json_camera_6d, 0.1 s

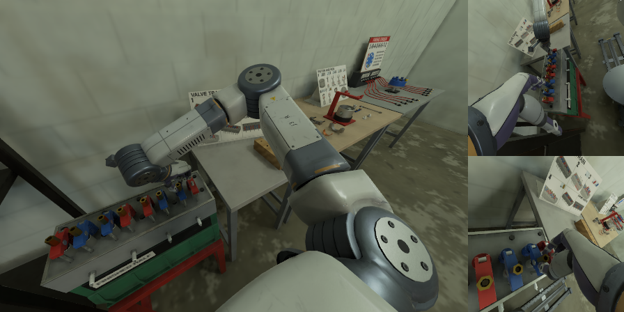R -194 101 541, 0 77 64, 24 -62 74, 10, tips 14 29 124, 17 62 125, 7 45 63, -10 43 56, -22 42 51. L -449 170 155, 0 76 65, -50 56 -66, 96, tips 15 12 123, 21 -106 124, 4 -106 125, -13 -107 122, -28 -104 102. Base. Head -40 40. Camera 550, 0 -76 -64
{"right": {"position": [-0.194, 0.101, 0.541], "rotation": [-0.970, -0.156, 0.187, 0.244, -0.624, 0.742], "gripper": 0.010, "thumb": [0.014, 0.029, 0.124], "index": [0.017, 0.062, 0.125], "middle": [0.007, 0.045, 0.063], "ring": [-0.010, 0.043, 0.056], "little": [-0.022, 0.042, 0.051]}, "left": {"position": [-0.449, 0.170, 0.155], "rotation": [0.866, 0.327, -0.379, -0.501, 0.562, -0.658], "gripper": 0.096, "thumb": [0.015, 0.012, 0.123], "index": [0.021, -0.106, 0.124], "middle": [0.004, -0.106, 0.125], "ring": [-0.013, -0.107, 0.122], "little": [-0.028, -0.104, 0.102]}, "base": [0.000, 0.000, 0.000], "head": [-0.695, 0.701]}

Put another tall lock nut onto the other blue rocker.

{"right": {"position": [-0.193, 0.101, 0.541], "rotation": [-0.988, 0.101, -0.118, -0.155, -0.636, 0.756], "gripper": 0.011, "thumb": [0.015, 0.029, 0.124], "index": [0.017, 0.062, 0.125], "middle": [0.007, 0.045, 0.063], "ring": [-0.010, 0.042, 0.057], "little": [-0.022, 0.042, 0.050]}, "left": {"position": [-0.448, 0.170, 0.155], "rotation": [0.866, 0.327, -0.379, -0.501, 0.562, -0.659], "gripper": 0.096, "thumb": [0.015, 0.012, 0.123], "index": [0.021, -0.106, 0.124], "middle": [0.004, -0.106, 0.125], "ring": [-0.013, -0.107, 0.122], "little": [-0.028, -0.104, 0.102]}, "base": [0.000, 0.000, 0.000], "head": [-0.695, 0.701]}
